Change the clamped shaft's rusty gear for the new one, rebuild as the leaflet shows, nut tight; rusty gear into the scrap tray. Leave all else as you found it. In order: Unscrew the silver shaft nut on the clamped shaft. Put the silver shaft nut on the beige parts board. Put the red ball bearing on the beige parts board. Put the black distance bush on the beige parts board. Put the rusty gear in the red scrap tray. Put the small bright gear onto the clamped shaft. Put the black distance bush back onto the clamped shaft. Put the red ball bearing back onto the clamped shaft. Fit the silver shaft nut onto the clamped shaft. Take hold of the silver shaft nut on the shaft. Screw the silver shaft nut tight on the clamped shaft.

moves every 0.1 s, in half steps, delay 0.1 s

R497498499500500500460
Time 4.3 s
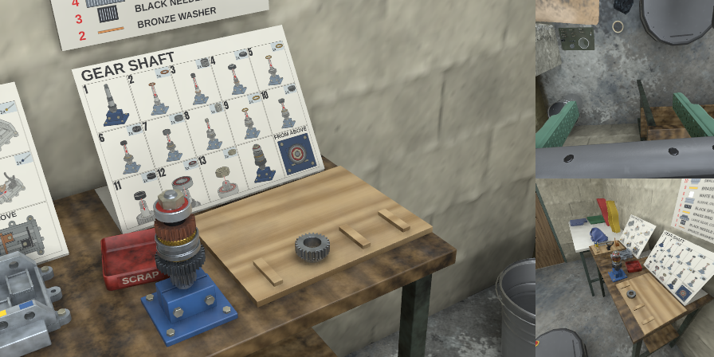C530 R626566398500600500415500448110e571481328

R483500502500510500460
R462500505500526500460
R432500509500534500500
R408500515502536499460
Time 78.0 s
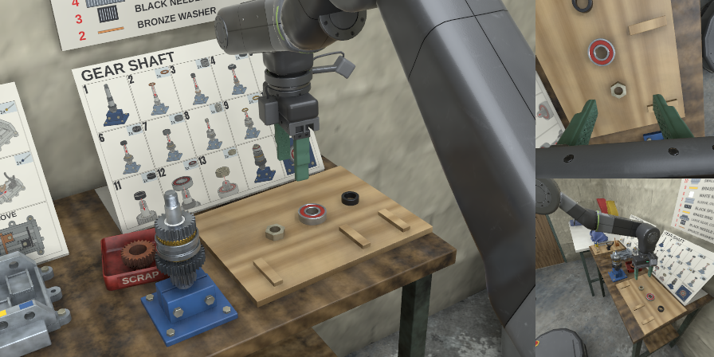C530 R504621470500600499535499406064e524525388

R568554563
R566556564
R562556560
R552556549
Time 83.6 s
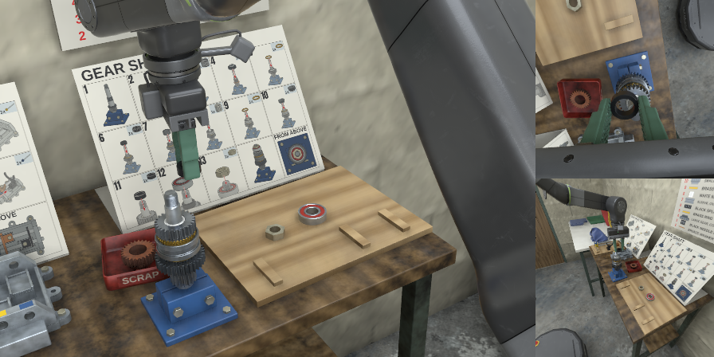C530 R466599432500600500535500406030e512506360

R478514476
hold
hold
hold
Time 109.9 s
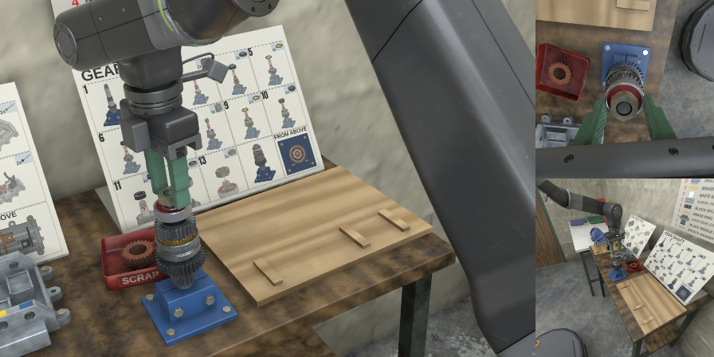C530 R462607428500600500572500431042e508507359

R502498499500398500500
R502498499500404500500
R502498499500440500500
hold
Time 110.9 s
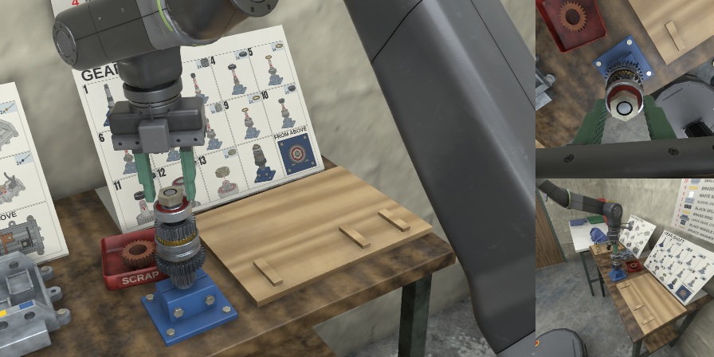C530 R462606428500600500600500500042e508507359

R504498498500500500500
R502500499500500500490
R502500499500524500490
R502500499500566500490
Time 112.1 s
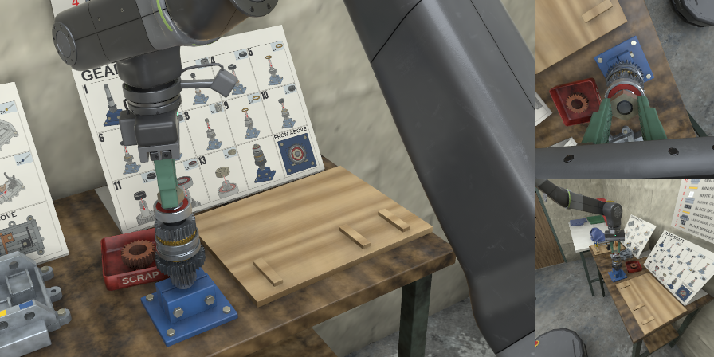C530 R462606428500600500503500400029e508507359

R504500498500604500500
R504500498500604500500
R504500498500604500500
R504500498500604500500
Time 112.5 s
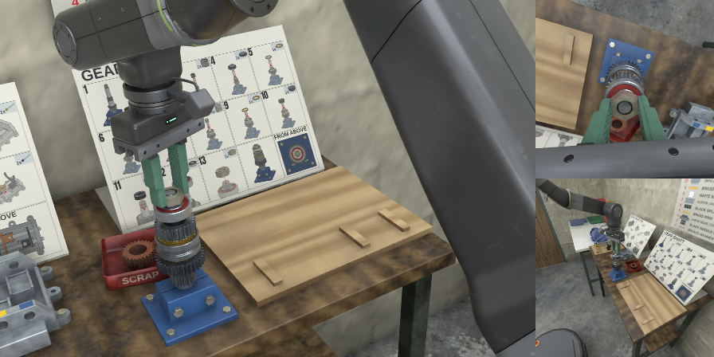C530 R462606428500600500430500428029e508507359

R504500498500606500500
R504500498502606499500
R504500498502604499500
R503500496500604500500
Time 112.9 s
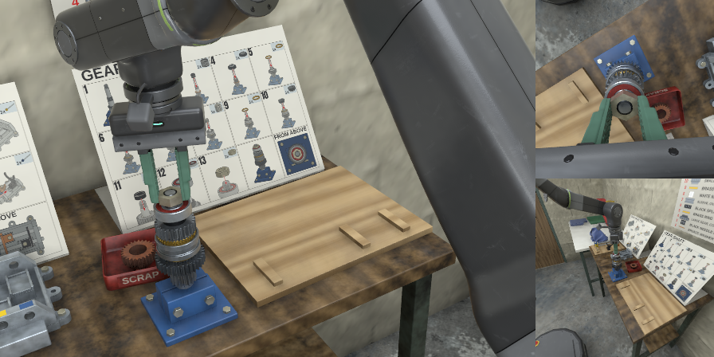C530 R462607428500600500400500501029e508507359

R503500496500604500500
R503500496502604499500
R503500496502604499500
R503500496500604500500
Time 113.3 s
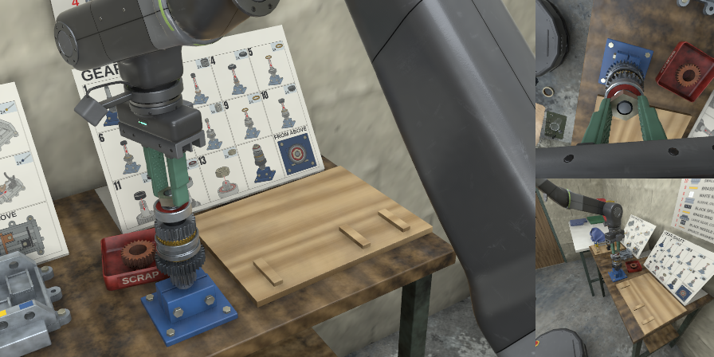C530 R462607428500600500432500573029e508507359

R501500497500604500500
R502500499500604500500
R502500499500604500500
R502500499500604500500
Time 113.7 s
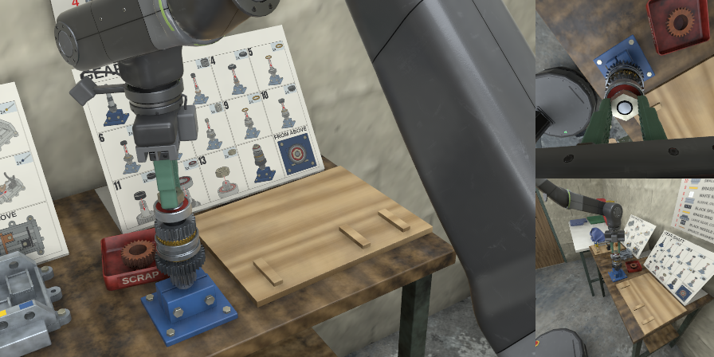C530 R462607428500600500505500600029e508507359

R502500499500580500500
R502500499500538500500
hold
hold
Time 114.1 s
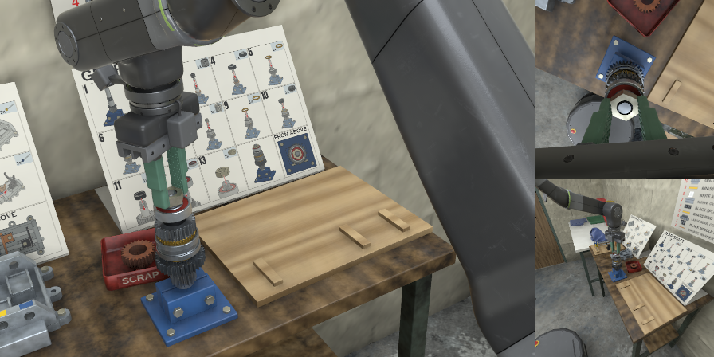C530 R462607428500600500550500587029e508507359

R502500499500500500513
hold
hold
hold
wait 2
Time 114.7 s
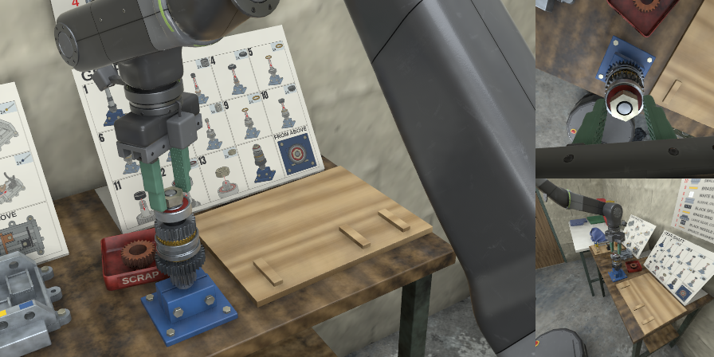C530 R462607428500600500550500587042e508507359

R501496497500492500500
R501498497500454500500
R502498499500416500500
R502498499500400500500
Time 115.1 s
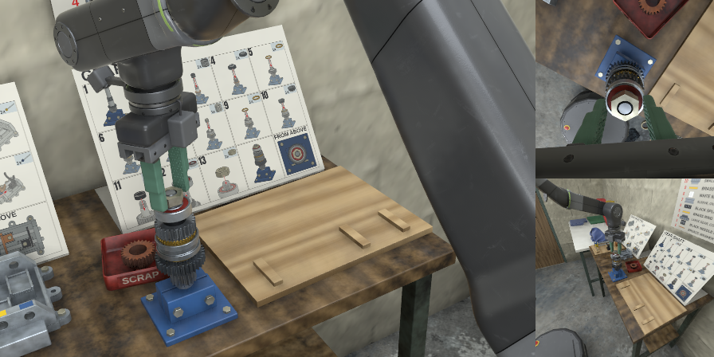C530 R462607428500600500536500593042e508507359

R502498499500396500500
R504498498500396500500
R504498498500396500500
R502498499500396500500
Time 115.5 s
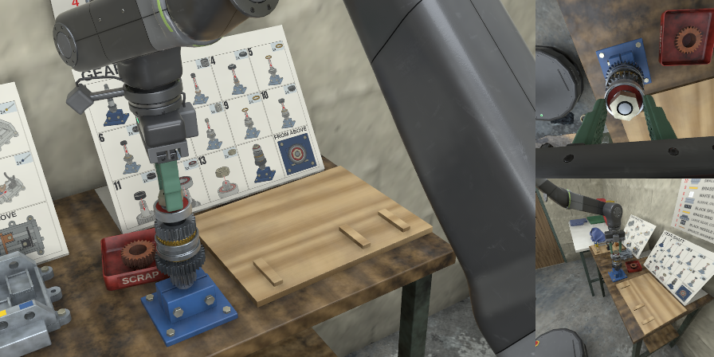C530 R462607428500600500459500591042e508507359

R502500499500396500500
R502500499500396500500
R502498499500396500500
R502498499500396500500
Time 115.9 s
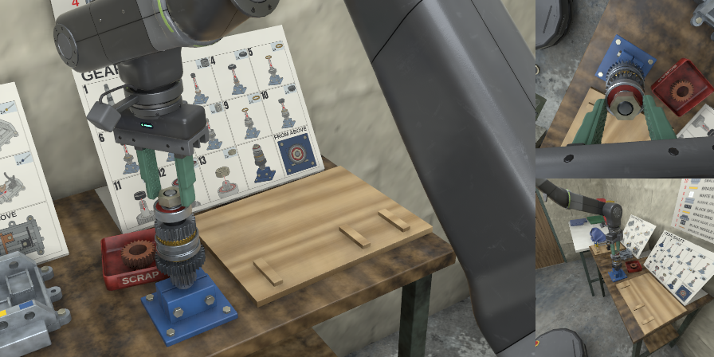C530 R462607428500600500406500534042e508507359

R502498499500396500500
R502498499500396500500
R502498499500396500500
R502498499500396500500
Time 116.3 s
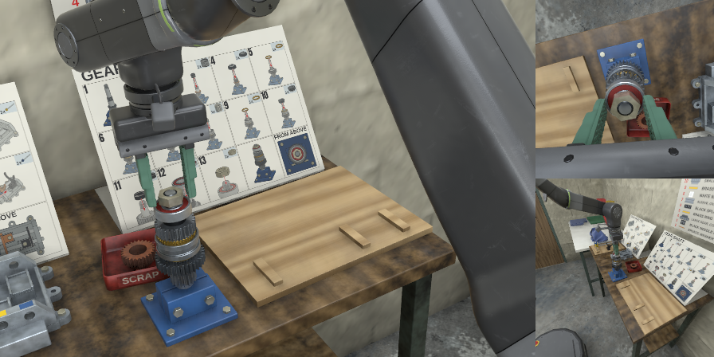C530 R462607428500600500411500455042e508507359

R502498499500396500500
R501498497500396500500
R501500497500396500500
R502500499500396500500
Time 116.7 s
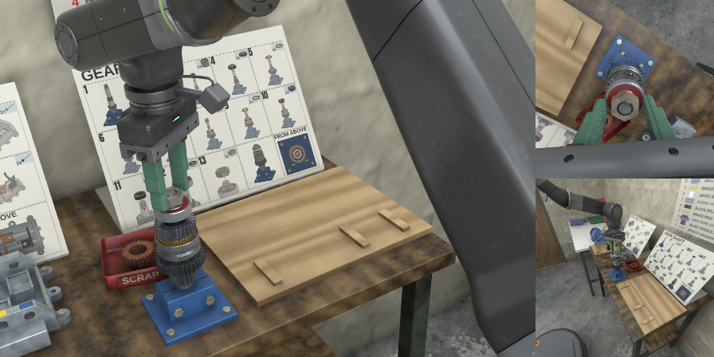C530 R462607428500600500470500404042e509507359

R504498498500396500500
R504498498500396500500
R502498499502396499500
R502498499502396499500
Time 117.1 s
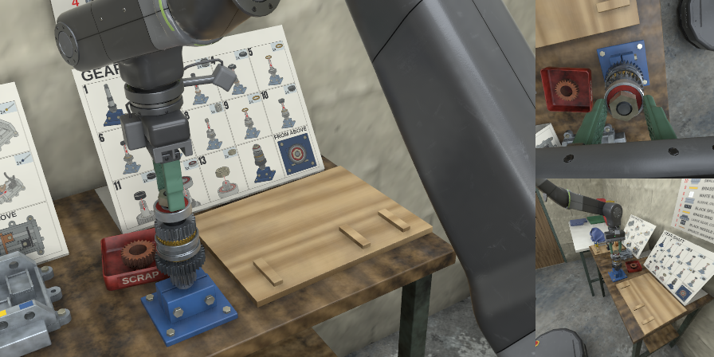C530 R462607428500600500549500413042e509507359

R502498499500396500500
R502498499500396500500
R502498499500404500500
R501498497500442500500
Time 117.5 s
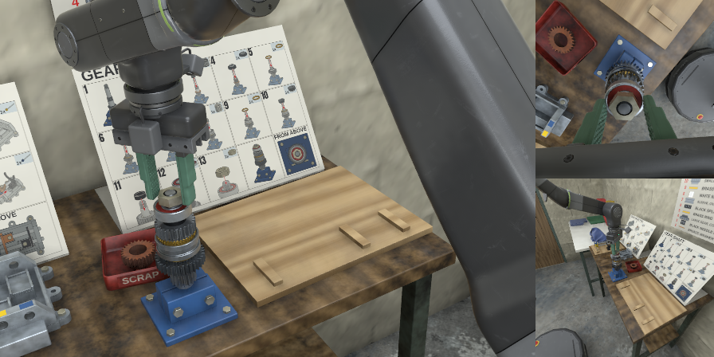C530 R462607428500600500597500475042e508507359

R502498499500480500500
hold
hold
R502500499500502500460
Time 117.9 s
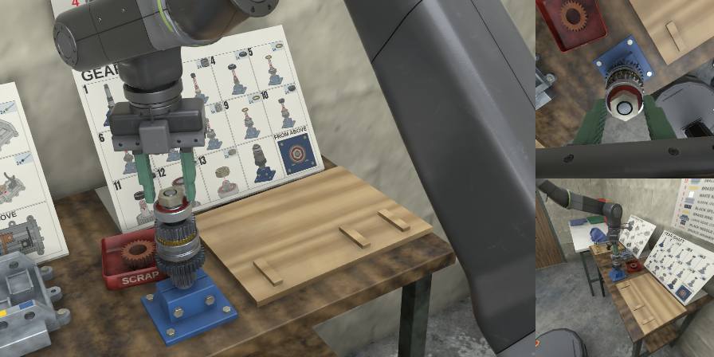C530 R462607428500600500600500501042e508507359

R502500499500500500460
R502498499500500500460
R503498496500500500470
R504498498500508500500
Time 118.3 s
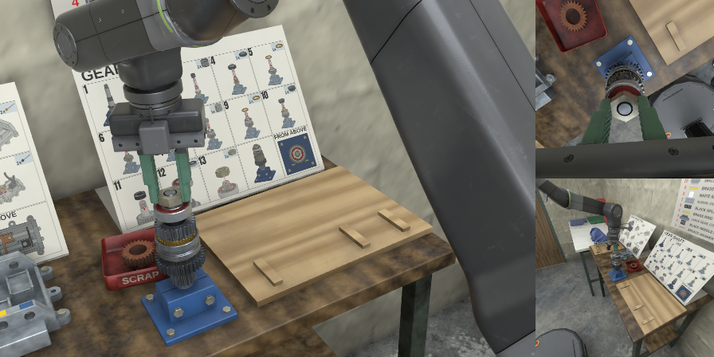C530 R462607428500600500600500501029e508507359

R504498498500546500500
R504498498500584500500
R504498498500600500500
R503498496500604500500
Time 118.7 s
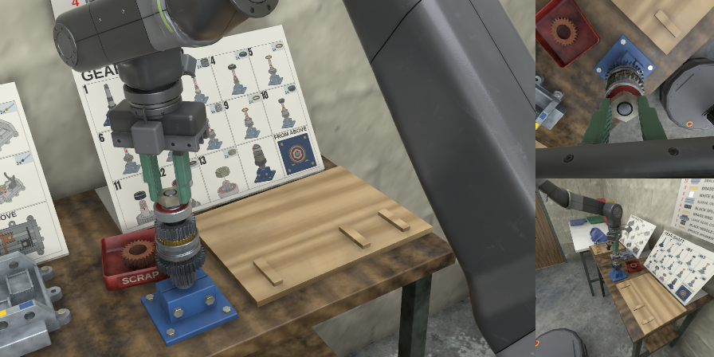C530 R462607428500600500595500467029e508507359

R501498497500604500500
R502498499500604500500
R502498499501604502500
R502498499502604499500
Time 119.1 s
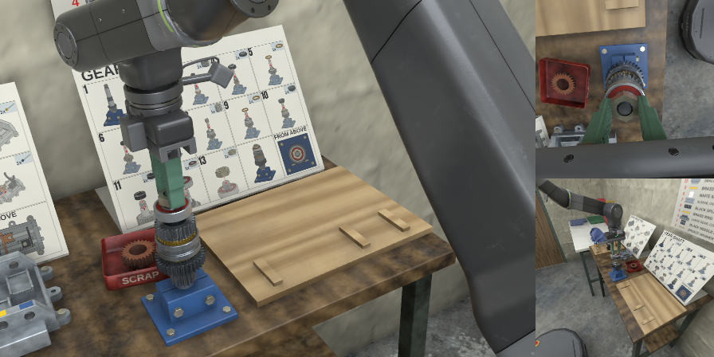C530 R462607428500600500542500409029e508507359

R502498499502604499500
R502498499501604502500
R502498499500604500500
R502498499502604499500
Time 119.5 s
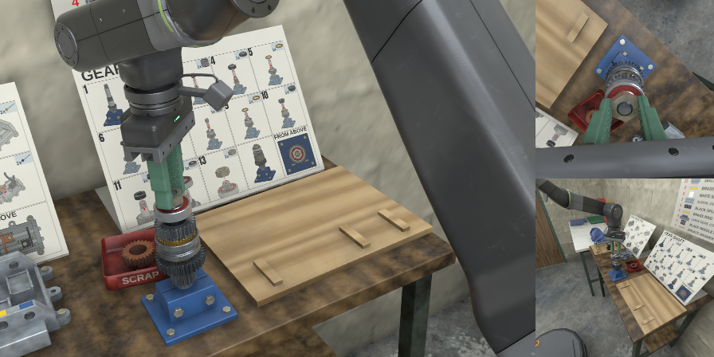C530 R462607428500600500464500407029e508507359

R502498499502604499500
R502498499502604499500
R502498499502604499500
R502498499502604499500
